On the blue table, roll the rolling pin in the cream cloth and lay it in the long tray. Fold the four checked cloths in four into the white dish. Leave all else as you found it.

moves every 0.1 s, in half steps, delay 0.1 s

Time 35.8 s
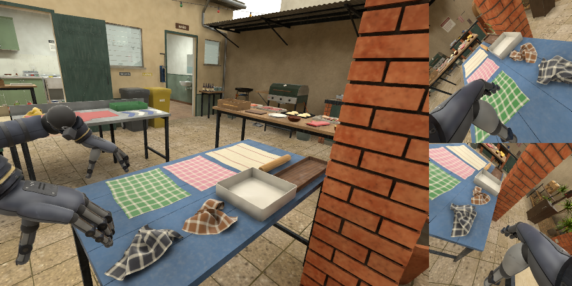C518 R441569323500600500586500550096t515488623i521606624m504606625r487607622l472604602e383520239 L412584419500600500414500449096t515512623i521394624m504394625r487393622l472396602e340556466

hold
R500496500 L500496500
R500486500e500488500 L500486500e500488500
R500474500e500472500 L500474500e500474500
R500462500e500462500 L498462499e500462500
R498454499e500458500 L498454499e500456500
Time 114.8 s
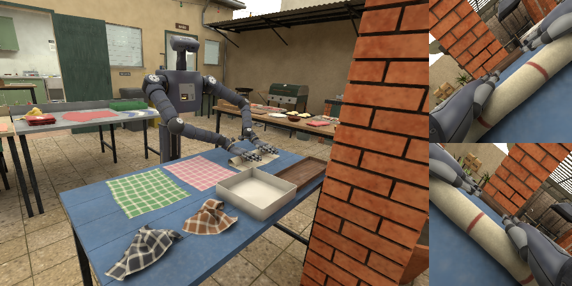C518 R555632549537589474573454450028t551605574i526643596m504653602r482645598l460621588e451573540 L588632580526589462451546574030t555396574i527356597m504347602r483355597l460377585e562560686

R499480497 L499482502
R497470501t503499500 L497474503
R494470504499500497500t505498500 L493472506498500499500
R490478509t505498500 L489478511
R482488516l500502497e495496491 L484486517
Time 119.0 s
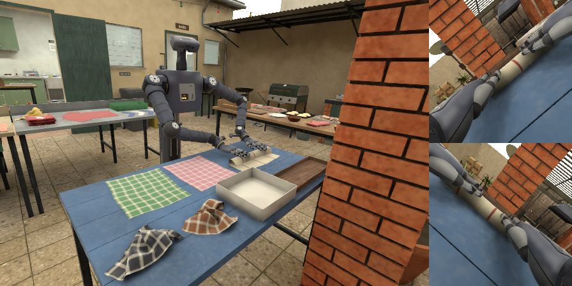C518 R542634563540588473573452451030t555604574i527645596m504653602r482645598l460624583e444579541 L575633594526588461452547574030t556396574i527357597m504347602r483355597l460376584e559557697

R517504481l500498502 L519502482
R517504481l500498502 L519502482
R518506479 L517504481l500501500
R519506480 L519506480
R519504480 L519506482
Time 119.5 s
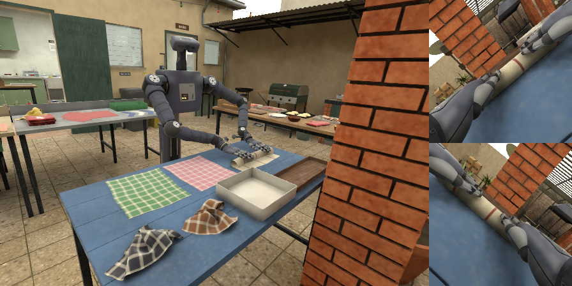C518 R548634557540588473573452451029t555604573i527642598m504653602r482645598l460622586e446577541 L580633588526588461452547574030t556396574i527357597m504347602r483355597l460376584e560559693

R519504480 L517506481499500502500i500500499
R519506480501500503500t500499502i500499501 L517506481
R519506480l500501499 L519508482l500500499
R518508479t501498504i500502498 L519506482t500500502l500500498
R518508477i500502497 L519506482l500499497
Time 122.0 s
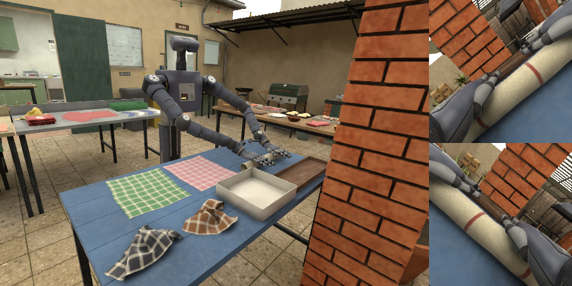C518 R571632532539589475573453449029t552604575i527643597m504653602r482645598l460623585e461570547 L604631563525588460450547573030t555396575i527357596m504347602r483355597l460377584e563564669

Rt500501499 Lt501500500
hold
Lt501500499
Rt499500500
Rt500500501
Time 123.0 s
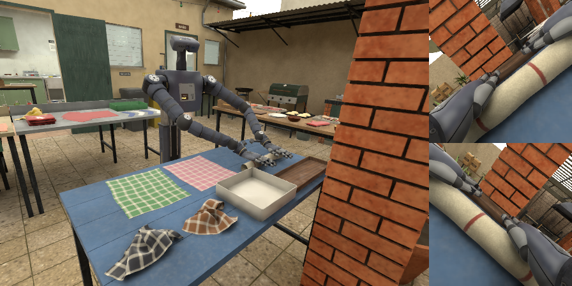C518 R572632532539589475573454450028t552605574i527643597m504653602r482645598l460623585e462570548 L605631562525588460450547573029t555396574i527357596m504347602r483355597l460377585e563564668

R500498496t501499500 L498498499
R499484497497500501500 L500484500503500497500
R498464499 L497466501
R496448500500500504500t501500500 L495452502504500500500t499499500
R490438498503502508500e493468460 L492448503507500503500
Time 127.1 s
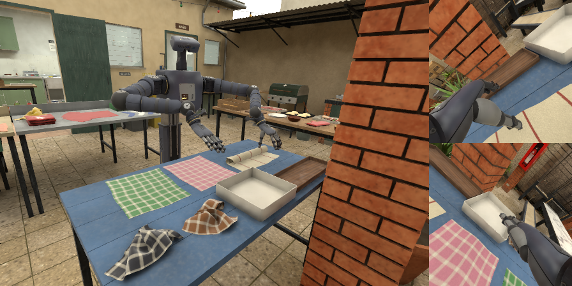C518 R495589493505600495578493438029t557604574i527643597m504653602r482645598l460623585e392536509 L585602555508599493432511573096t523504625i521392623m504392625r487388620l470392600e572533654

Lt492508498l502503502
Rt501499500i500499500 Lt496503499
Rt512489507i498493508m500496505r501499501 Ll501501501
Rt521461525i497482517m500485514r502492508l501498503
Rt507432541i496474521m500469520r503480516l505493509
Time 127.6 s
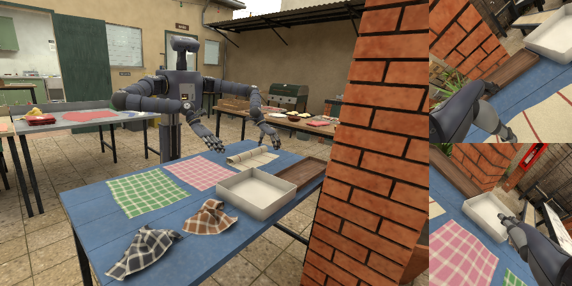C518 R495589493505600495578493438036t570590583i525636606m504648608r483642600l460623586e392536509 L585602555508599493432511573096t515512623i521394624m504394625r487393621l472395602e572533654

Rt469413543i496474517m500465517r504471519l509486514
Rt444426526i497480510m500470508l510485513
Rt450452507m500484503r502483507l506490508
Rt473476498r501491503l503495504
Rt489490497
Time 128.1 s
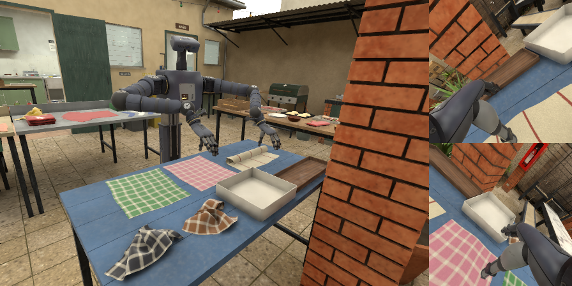C518 R495589493505600495578493438096t519492624i521606624m504607625r487609621l471605602e392536509 L585602555508599493432511573096t515512623i521394624m504394625r487393621l472395602e572533654

R500500500r500498501
hold
hold
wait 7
Rt519507502i501508497m500504499r500501500
Rt548539497i503520490m500517496r499509497l499502499
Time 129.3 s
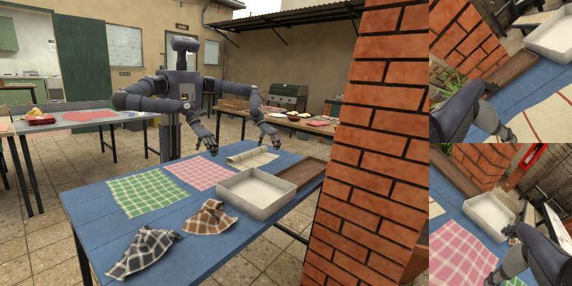C518 R495589493505600495578493438096t520489624i521608623m504608625r487607622l472605602e392536509 L585602555508599493432511573096t515512623i521394624m504394625r487393621l472395602e572533654

Rt558570479i504527483m500531489r498516493l495508495
Rt534588460i505528477m500533485r496529483l491513489
Rt492579456m500523486l491514487
Rm500513489l493509490
Rm500508492r499508492
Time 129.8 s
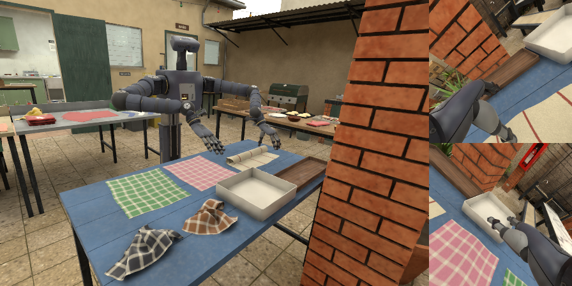C518 R495589493505600495578493438033t564597579i527643598m504648607r483638605l462619591e392536509 L585602555508599493432511573096t515512623i521394624m504394625r487393621l472395602e572533654

Rt491506497r499507493l498503496
Lt501500500
Rt498501500m500501499 Lt520488503i501492497m500496500r500499500
Lt550458495i502482491m500482497r499492497l498498499
Rt500501499 Lt557429477i504470480m500467488r498484494l495494496
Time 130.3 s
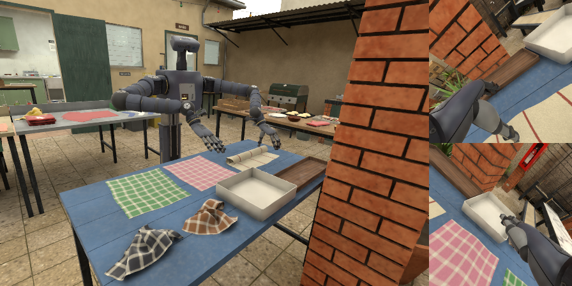C518 R495589493505600495578493438030t555603575i527644597m504653602r482645598l461619590e392536509 L585602555508599493432511573096t540498625i522385620m504387625r487390621l472395602e572533654

Lt532413458i505471476m500468485r496471483l492488490
Lt494426457i503482483m500478485l491486487
Rt501500500 Lt479456474m500489491r498486489l493488487
Lt483481490i501496495m500492493r499491491
Rt499500500 Lt492493496
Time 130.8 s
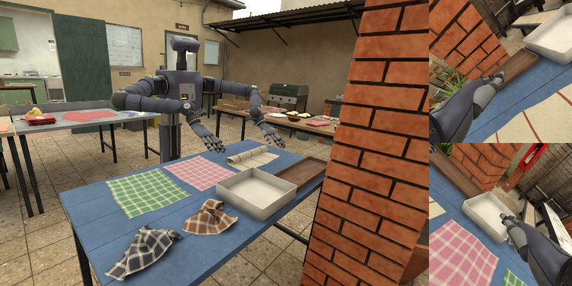C518 R495589493505600495578493438030t557603575i527644597m504654602r482645598l461619590e392536509 L585602555508599493432511573029t561399576i526361602m504350605r483359602l462381590e572533654

Rt497501500 Lt495497499m500497497
R504502506 L498500504
R509504515498500499500t499501500l500503497 L497500507t498499500r500499499
R514506528497498497500t501500500e512502498 L496502516497500497500
R522508540498498495500 L494504524495502496500t500500499
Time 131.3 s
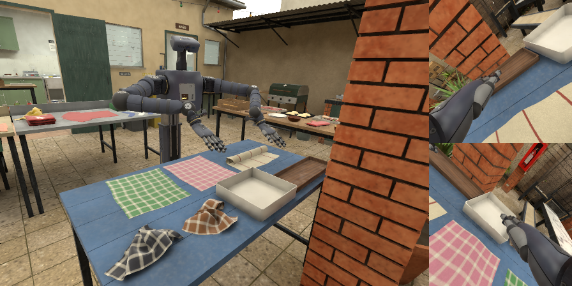C518 R497591497507600494578491439029t555604575i527644597m504654602r482645598l461622587e394537509 L584602557509599491433513573028t556396575i527360601m504347602r483355597l461380589e573533656

R529512554496498494500t501500500l499502497 L491506531495504496500t499500500
R535516565494500493500t502499500l499502497 L490508535495504496500
R537520568493500491500t499500500 L489510537493504495500
R537522566493498491500 L488510538493504495500e498506545
R535524567494498493500t499500500 L488512538493504495500e497504542
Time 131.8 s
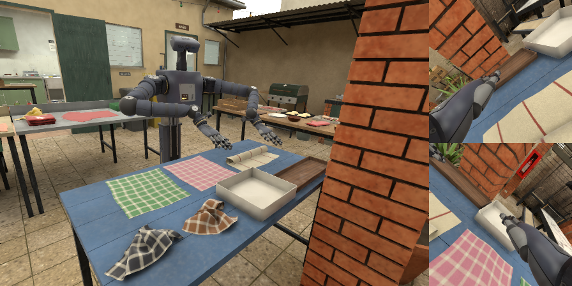C518 R506595512513598489578483440029t555604575i527644597m504654602r482645598l460622587e403544509 L582604566513598486436519574028t555396575i527360601m504347602r483355597l461380589e573535667

R535524567494498493500 L486514538493504495500e496506540
R533526566495498491500t501500500 L485516539493504495500
R531526565495498491500e546534515 L488516538493504495500
R531526565495498491500e549534518 L488516538493504495500
R531526565495498491500l500502498e549538523 L485516539493504495500
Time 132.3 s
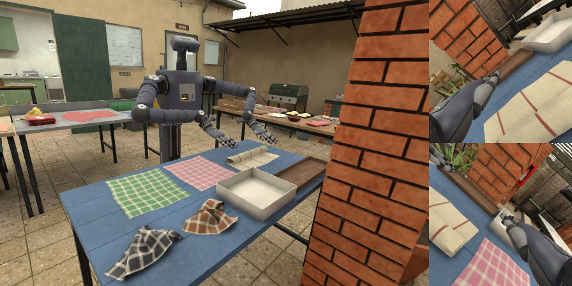C518 R516602530521596484577474442029t556604575i527644597m504654602r482645598l460622586e416554513 L578608576517596479440527575028t555396575i527360601m504347602r483355597l461380589e571538678

R531528565494500493500t501500500e547542527 L484518539493504495500
R533530566492500492500e550542530 L485518541493502495500
R534532569493498491500t499500500l500501498e551542534 L486520544493502495500
R535530571495498491500t497501500e551542539 L483522545493504495500
R536532574495498491500l500499500e552542546 L482524547492504494500
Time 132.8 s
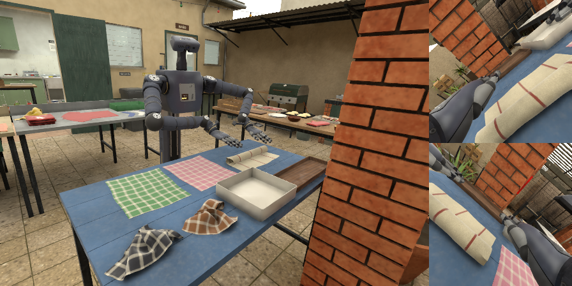C518 R526610549529593479576464445030t556604574i527644597m504654602r482645598l460624584e430566522 L574613588522594472444535575028t555396575i527360601m504347602r483355597l461380588e568540690

R536534574495498491500t499501500l500499501e549540549 L480524546492504494500
R529538569495498491500t501500500e542538550 L481528544492504494500i500497496
R524540562495496491500e534536549 L482532542492504494500
R515544552493496491500t501500500e523534544 L481536535492504494500l499498497
R507548540494498493500t502499500e512530538 L482538527493504495500
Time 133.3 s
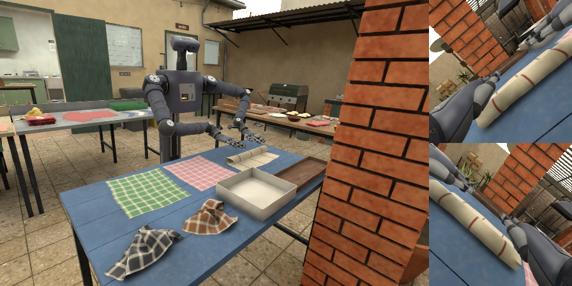C518 R534621567537589474574455449029t556604574i527644597m504654602r482645598l460623585e440576535 L569622599526589463449545573028t555396575i526360601m504347602r483355597l461380588e564543698

R501546524497500497500t499500500e505524528 L486540518
R496540514e499518519 L492540509498502499500
R497530507t499500500e497512512 L496530505
R498520504e498506506 L497518503
L497510501
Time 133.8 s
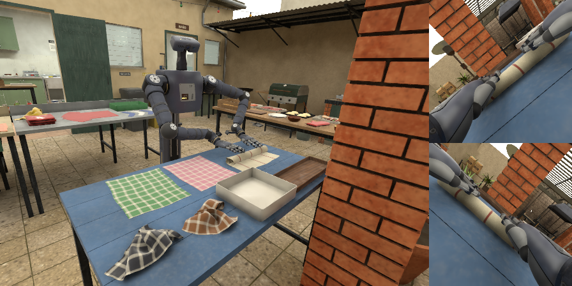C518 R534630571538589473573453450030t555604574i527644597m504654602r482645598l460623585e441581540 L567630602526588461451547573028t555396575i526360601m504347602r483355597l460380589e563547697

R498502499
Li500497496
L500498500
R500500500 L500500500
R500504500 L500502500
R500508500 L500504500
R500514500501500498500 L500508500i501497496
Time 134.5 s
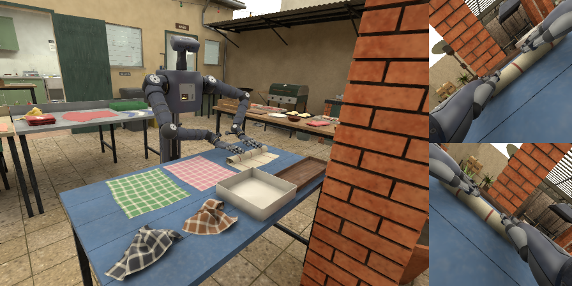C518 R534632571538589473573454450030t555604574i527644597m504654602r482645598l460623585e441581541 L567631602526588461451547573029t555396575i526359600m504347602r483355597l460380589e563548696

R500516500 L500508500i501496495
L500506500i501496495
hold
R500504500500500500500i500498502r500500499 Li501497495
L500502500i500498498l500497496
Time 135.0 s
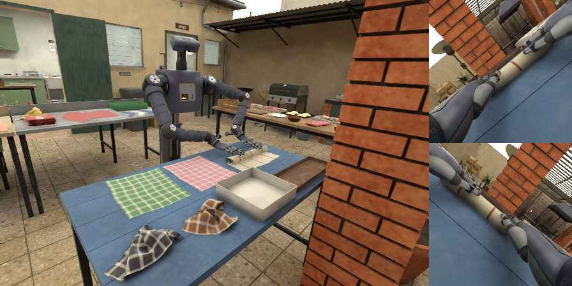C518 R534634571539588473572452450030t555604574i527645595m504654602r482645597l460623585e440582542 L567632602526588461451547573030t555396575i527355596m504347602r483355597l460379588e563548696

R498504499i500497503r500499500
Ll500497495
Ri500497504l500499501 Li500501501l499497495
Ri499496504r500500501 Li500502502l499498496
Ri499496505 Li500502502l500500499
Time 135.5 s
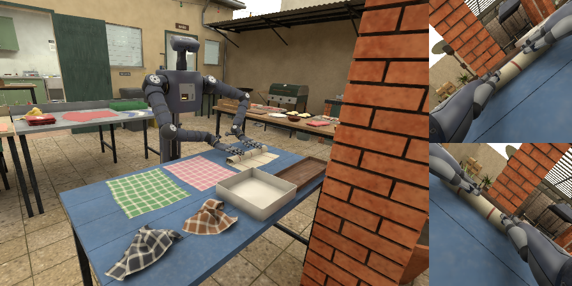C518 R534634571540588473572452450030t555604574i527645595m504654602r482645597l460623585e440582542 L567633602526588461451547573031t555396575i527355595m504347602r483355597l460378586e563549696

hold
R501504498i499496505 Li500501501
R502506496 L503502497l500499499
R505506493i499495505 L505504493502500501500l499499498
R510506487 L511502489l499499497
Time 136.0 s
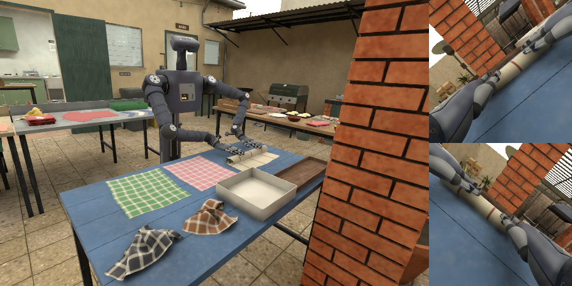C518 R534634570540587473572452450030t555604574i527645595m504654602r482645597l460623585e440582542 L567632602526588461451547573030t555396575i527356596m504347602r483355597l461378587e563549696

R516506483i499495506 L516502483l499498496
R519506480i499495506l500499502 L519504480l499499497
R519506480 L521504481l499499496
R518504479l500498503 L519502480l499499496
R518504479i500495505 L519500480l499498495
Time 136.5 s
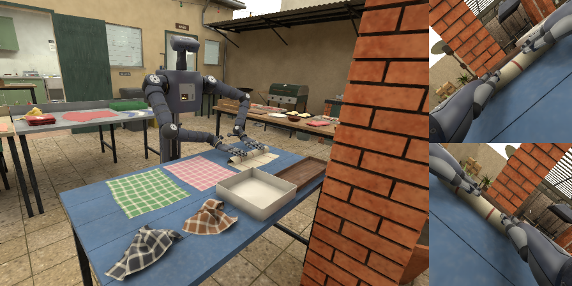C518 R539634566540588473572452450030t555604574i526644597m504654602r482645597l460624584e442581541 L572633597526588461451547574030t555396575i527357597m504347602r483355597l460376584e564550693

R518504479 L519502480l500499498
R519504480l500498502 L519502480l501502503
R519504480 L518502479l501503505
R518504479i500499502 L519504480
R519504480i500499501 L519504482l500501502
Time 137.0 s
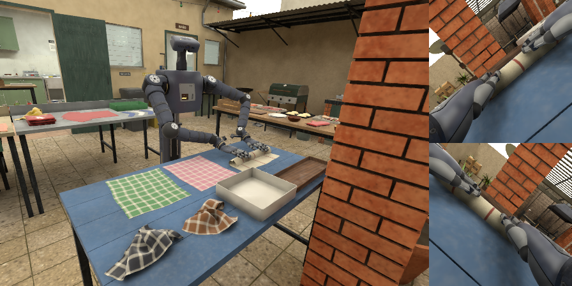C518 R544634560539588473572452450028t555604574i526641599m504654602r482645597l460622586e443580541 L577634592526589461451546574030t555396574i527357597m504347602r483355597l460378585e565551689

R519504480501500503500i500499501 L519506482l500499500
R519504480 L519506482
R520504478i500501499l500500499 L519506482
R521506476i500502497l500501499 L519508480
R521506476t500499503i500503497 L519508480t500502503
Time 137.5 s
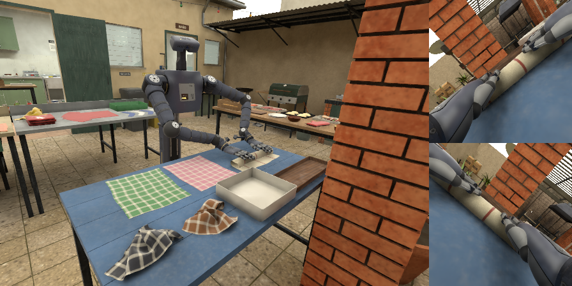C518 R549634555540588473572452450027t555605572i526641599m504654602r482645597l460622586e446578541 L582633586526588460451547573028t555395572i527357597m504347602r483355597l460377585e565553685

R520506478 L520508483t501502504
R520508478t500498504 L520508483
R520508478t501498504 L519510482t501503504
R520508478 L519510482
R520508478t502497504 L520508484t501503504
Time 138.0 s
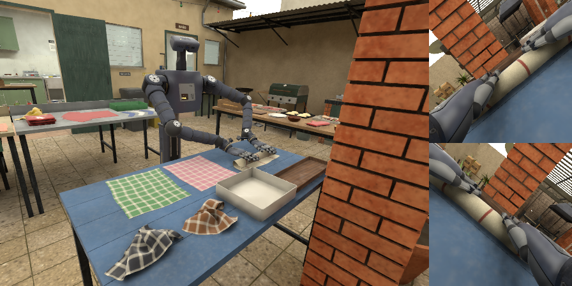C518 R554633550540588474572452450028t555605572i527644597m504654602r482645597l460623585e448577541 L587633581526588460451547573029t555395573i527357597m504347602r483355597l460377585e566554681

R518508477t500498504 L519510482
R520508478t502497505 L519512480t501502504
R520510478t502496504 L520510483
R518510477t499497505 L520510483
R519510475t495499505 L520510483
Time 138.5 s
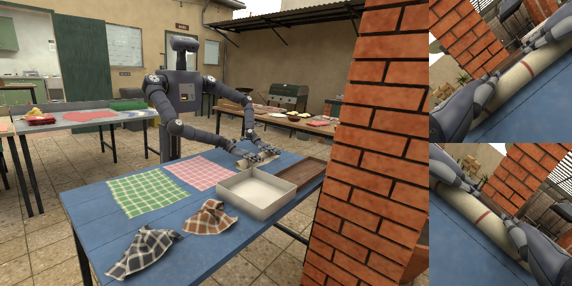C518 R559633544540588474572452450031t558602575i527644597m504654602r482645597l460623585e451575542 L592632575526588460451547573031t557397575i527357597m504347602r483355597l460377585e567554677

R519510475t499499503 L520510483t500502502
R519510475498500504500t497500502 L520508483
R518510477t502498501 L520508483t500501501
R520508478t503498501 L519508480503502499500
R520508478t504498500 L517508481t501500500
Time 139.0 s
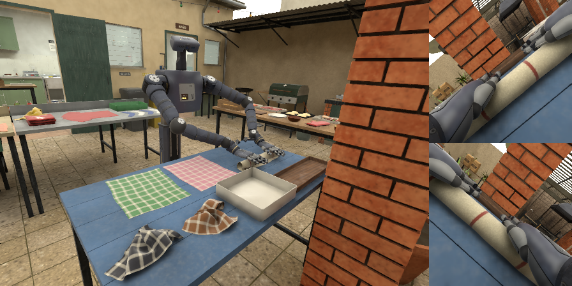C518 R564633539539588474573453450030t553603577i527644597m504654602r482645597l460623585e455573543 L597632570525588461451547574031t555398576i527357597m504347602r483355597l460377585e567555672

R521506481t504499499 L519508482t501500499
R521508481 L519508480t501500499
R522508479t502500499 L519508480t500499499
R521508481t501500499 L519508480t500499499
R521508481 L519510480t499499499
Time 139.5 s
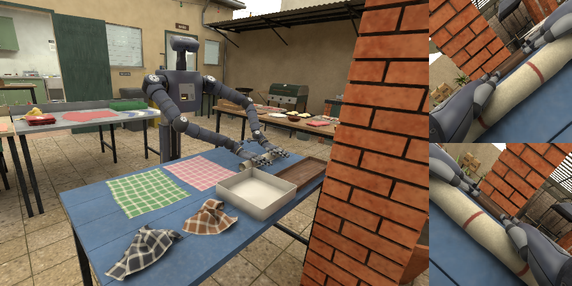C518 R569632534539589474573453450031t557603575i527644597m504654602r482645597l460623585e459571546 L602632565525589461451546574030t556397575i527357597m504347602r483355597l460377585e567556667

R521508481t500500499 L521508481
R520508483t501500499 L520508483
R517506485 L515508485
R513506490t501500500 L510508491t499500500
R507506494497500501500 L506508496
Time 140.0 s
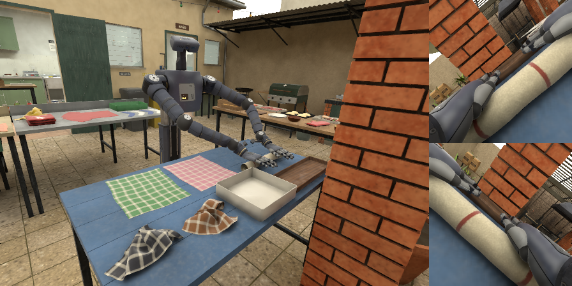C518 R573632529538589474573454450030t557603574i527644597m504654602r482645597l460623585e463569549 L607631560525589462451546574029t554396574i527357597m504347602r483355597l460377585e566557662

hold
Lt499500500
Rt499500500
L503502499500500500500t498499500
L500500500t498499500
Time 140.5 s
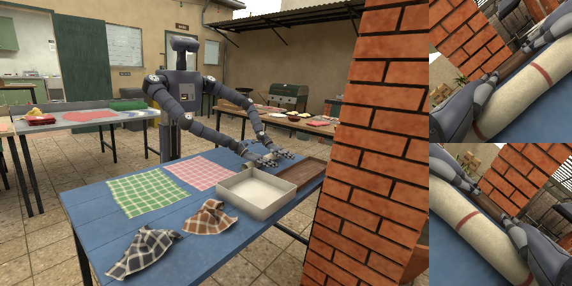C518 R574632528538589474573454450029t555604574i527644597m504654602r482645597l460623585e463569550 L607631560525589462451546574029t552395574i527357597m504347602r483355597l460377585e567557661

L497496501
L497484501t502500500
L500468500501500498500t504501500
L498454499504498502500
L492444499507496505500t502501500
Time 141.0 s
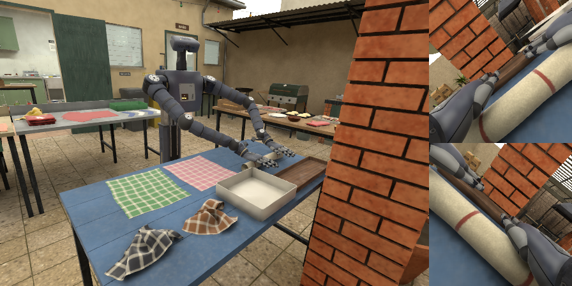C518 R574632528538589474573454450029t555604574i527644597m504654602r482645597l460623585e463569549 L606623560525590463450544574029t555396574i527357597m504347602r483355597l460377585e569551663

L480442496508494506500
L470442494510490507500e517426490
Rt499500500 L460448492511490509500
Rt498500501 L452454490513492510500
Rt498500501 L447466491513490510500
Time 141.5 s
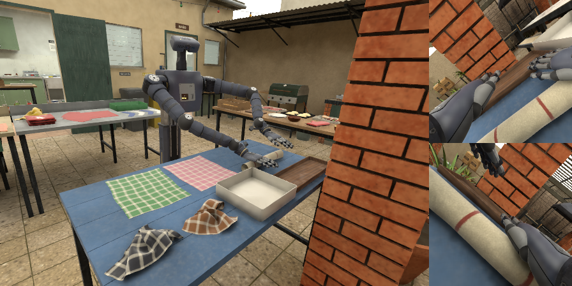C518 R574632528538589474573454450029t554604574i527644597m504654602r482645597l460623585e463569549 L597610559522594473442534574030t556396574i527357597m504347602r483355597l460377585e573533660

Rt497501501 L447476491511490509500
L453486493508492508500
Rt499500500 L460492492507492505500
L471494492505494504500e499490478
Rt501500499 L481498494e499492487
